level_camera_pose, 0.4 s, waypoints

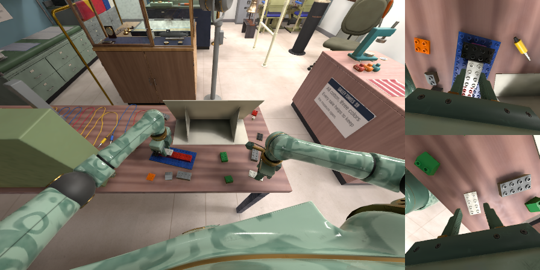R 248 567 238, -1 100 0, 40 0 92, 50. L -180 568 348, 0 100 0, 24 0 97, 31. Base. Camera 614, 0 79 62, 100 0 0
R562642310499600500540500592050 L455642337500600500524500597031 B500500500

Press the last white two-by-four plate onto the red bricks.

L455643337500600500524500597000
